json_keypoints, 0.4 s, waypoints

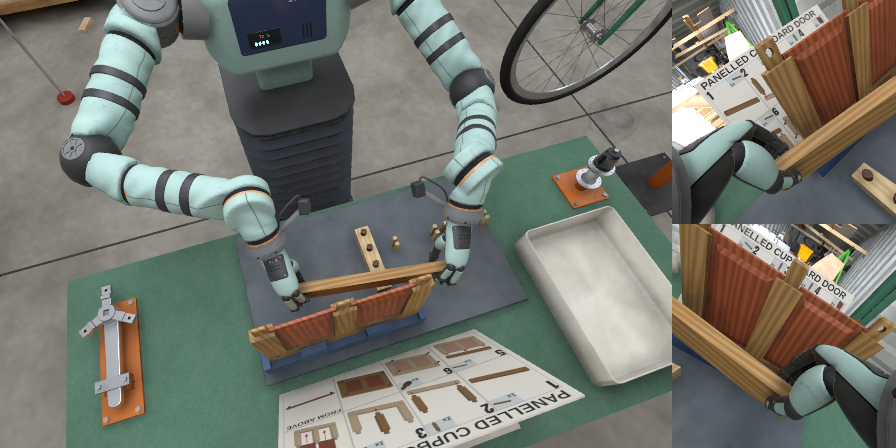R 583 -104 145, 3 25 -97, 99 -13 0, 15, tips 13 24 105, 18 52 105, 3 52 105. L 615 145 144, -3 -26 -97, -99 12 0, 15, tips 13 -26 105, 18 -54 105, 4 -55 105. Base. Camera 814 -98 832, -44 12 -89, 29 96 -2
{"right": {"points": [579.1, -134.3, 261.1, 565.2, -102.1, 145.0, 600.2, -106.6, 144.9], "thumb": [12.9, 23.9, 104.6], "index": [18.0, 51.7, 105.3], "middle": [3.3, 51.9, 105.3]}, "left": {"points": [618.7, 175.6, 259.9, 597.5, 146.7, 144.0, 632.7, 142.5, 144.1], "thumb": [12.6, -26.3, 104.6], "index": [17.8, -54.0, 105.4], "middle": [3.6, -54.7, 105.4]}, "base": [0.0, 0.0, 0.000]}

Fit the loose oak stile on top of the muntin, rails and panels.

{"right": {"points": [605.9, -154.3, 420.1, 596.3, -124.2, 303.8, 616.8, -124.6, 303.8], "thumb": [13.7, 36.4, 101.5], "index": [17.5, 43.9, 102.6], "middle": [3.3, 45.9, 102.3]}, "left": {"points": [613.7, 157.6, 418.6, 603.4, 126.5, 302.7, 624.3, 126.1, 302.8], "thumb": [13.8, -38.1, 101.1], "index": [16.9, -47.0, 103.5], "middle": [3.7, -49.8, 103.7]}, "base": [0.0, -0.1, 0.000]}
